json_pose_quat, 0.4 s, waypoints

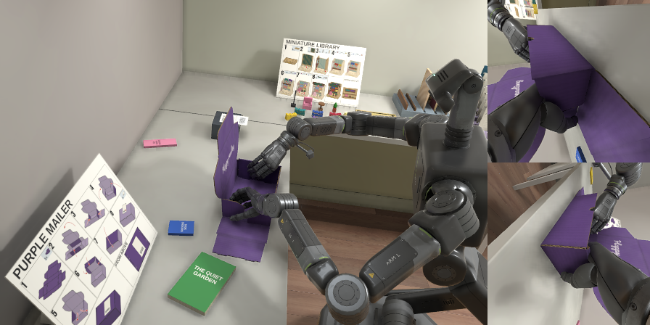R 616 -82 810, 66 4 -75, -7 100 -1, 12, tips 18 41 125, 21 68 125, 4 68 125, -13 67 122, -27 67 109. L 617 150 801, 75 14 -65, -13 99 6, 24, tips 15 -27 125, 21 -66 125, 4 -66 125, -13 -67 121, -27 -69 109. Base. Camera 367 1104 1658, 20 -81 -56, -95 -30 9
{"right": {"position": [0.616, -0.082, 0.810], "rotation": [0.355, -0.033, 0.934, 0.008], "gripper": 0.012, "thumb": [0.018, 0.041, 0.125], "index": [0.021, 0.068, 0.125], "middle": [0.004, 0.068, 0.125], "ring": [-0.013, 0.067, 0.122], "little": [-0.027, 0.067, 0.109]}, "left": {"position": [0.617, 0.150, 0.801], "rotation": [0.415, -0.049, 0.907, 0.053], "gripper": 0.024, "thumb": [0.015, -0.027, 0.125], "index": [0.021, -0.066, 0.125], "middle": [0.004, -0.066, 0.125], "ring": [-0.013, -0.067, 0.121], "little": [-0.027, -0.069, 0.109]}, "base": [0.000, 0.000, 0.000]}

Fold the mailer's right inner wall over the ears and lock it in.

{"right": {"position": [0.616, -0.082, 0.809], "rotation": [0.356, -0.034, 0.934, 0.009], "gripper": 0.000, "thumb": [0.017, 0.049, 0.122], "index": [0.021, 0.066, 0.125], "ring": [-0.013, 0.065, 0.121]}, "left": {"position": [0.621, 0.151, 0.795], "rotation": [0.424, -0.044, 0.903, 0.054], "gripper": 0.026, "index": [0.022, -0.071, 0.126], "little": [-0.028, -0.069, 0.109]}}
